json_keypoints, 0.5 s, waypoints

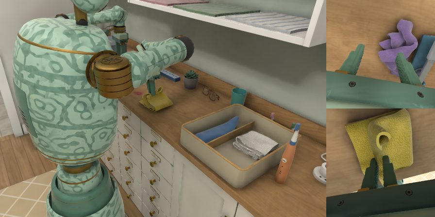R 415 66 58, 2 -22 -98, 9 -97 22, 10. L 426 403 160, 0 -1 -100, 9 100 -1, 60. Base. Camera -200 -855 600, 52 70 -49, 81 -58 3
{"right": {"points": [412.1, 91.9, 175.3, 413.6, 80.3, 54.9, 416.3, 51.3, 61.5]}, "left": {"points": [426.3, 404.1, 280.4, 429.2, 442.3, 159.9, 422.4, 363.0, 161.0]}, "base": [0.0, 0.0, 0.000]}

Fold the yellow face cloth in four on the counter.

{"right": {"points": [410.8, 102.4, 162.1, 413.3, 86.2, 42.6, 415.8, 62.0, 48.6]}}
